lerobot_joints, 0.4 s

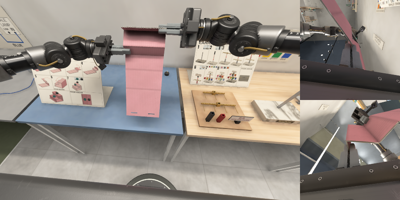R joints 109 34 -114 94 23 30 48, 576 -2 1258, 0 100 1, -51 0 -86, 2. L joints 95 52 -101 98 9 44 78, 563 129 1183, 0 -100 0, 97 0 26, 2. Torso joints 709. Base. Camera 127 6 1400, 64 5 -76, 8 -100 0
{"right_j1.pos": 109.3, "right_j2.pos": 33.8, "right_j3.pos": -113.8, "right_j4.pos": 94.3, "right_j5.pos": 23.1, "right_j6.pos": 29.8, "right_j7.pos": 48.0, "right_grip.pos": 2, "left_j1.pos": 94.9, "left_j2.pos": 51.7, "left_j3.pos": -100.9, "left_j4.pos": 98.3, "left_j5.pos": 9.3, "left_j6.pos": 43.5, "left_j7.pos": 77.6, "left_grip.pos": 2, "t1.pos": 708.5, "forward.pos": 0.0, "left.pos": 0.0, "turn_left.pos": 0.0}

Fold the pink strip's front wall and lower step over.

{"right_j1.pos": 108.2, "right_j2.pos": 34.7, "right_j3.pos": -108.3, "right_j4.pos": 94.3, "right_j5.pos": 17.7, "right_j6.pos": 30.6, "right_j7.pos": 68.5, "right_grip.pos": 0, "left_j1.pos": 95.4, "left_j2.pos": 51.6, "left_j3.pos": -101.8, "left_j4.pos": 98.4, "left_j5.pos": 10.4, "left_j6.pos": 43.3, "left_j7.pos": 68.6, "left_grip.pos": 0, "t1.pos": 708.7, "forward.pos": 0.0, "left.pos": 0.0, "turn_left.pos": 0.0}
